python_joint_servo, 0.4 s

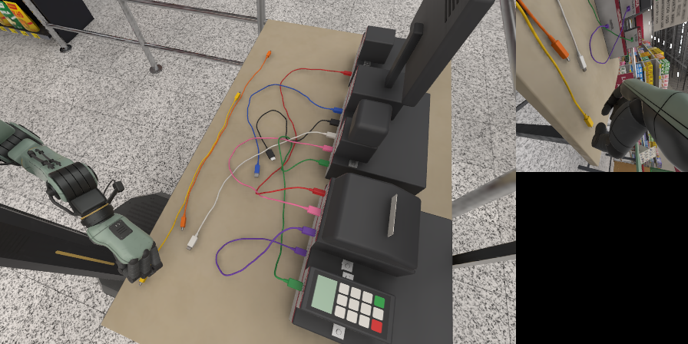R joints 99 -16 126 -25 -63 -20, -85 -388 43, -60 -4 -80, 0 -100 5, 8, tips 22 37 129, 23 76 130, 8 53 90, -13 48 79. Torso joints 654. Base. Camera -29 -717 679, 42 19 -89, 34 -94 -5
arm.servo_j([1.735, -0.277, 2.206, -0.428, -1.105, -0.350])
arm.gripper.move(0.008)
arm.move_thumb(0.022, 0.037, 0.129)
arm.move_index(0.023, 0.076, 0.130)
arm.move_middle(0.008, 0.053, 0.090)
arm.move_ring(-0.013, 0.048, 0.079)
torso.move(0.654)
base.move(0.000, 0.000, 0.000)

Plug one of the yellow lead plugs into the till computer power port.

arm.servo_j([1.682, -0.300, 2.126, -0.596, -0.995, -0.276])
arm.gripper.move(0.009)
